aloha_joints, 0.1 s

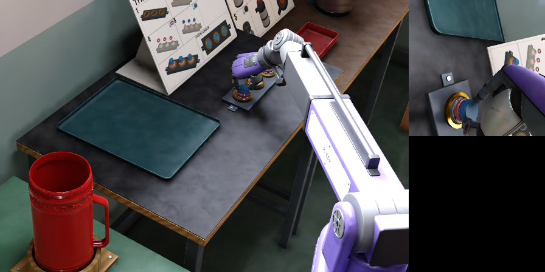R joints 66 86 195 31 -61 -97, 429 -663 51, 0 -42 -91, 97 21 -9, 9, tips 16 26 122, 16 67 123, 7 32 71, -8 29 65, -17 31 57. Torso joints 645. Base. Camera 246 951 1200, 13 -76 -64, -96 -25 10
[1.152, 1.505, 0.195, 0.542, -1.072, -1.687, 0.10, 0.016, 0.026, 0.122, 0.016, 0.067, 0.123, 0.007, 0.032, 0.071, -0.008, 0.029, 0.065, -0.017, 0.031, 0.057, 0.645, 0.000, 0.000, 0.000]

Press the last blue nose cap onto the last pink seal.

[1.152, 1.500, 0.195, 0.544, -1.067, -1.691, 0.00, 0.020, 0.061, 0.106, 0.022, 0.032, 0.109, 0.007, 0.032, 0.072, -0.009, 0.029, 0.063, -0.016, 0.031, 0.058, 0.645, 0.000, 0.000, 0.000]
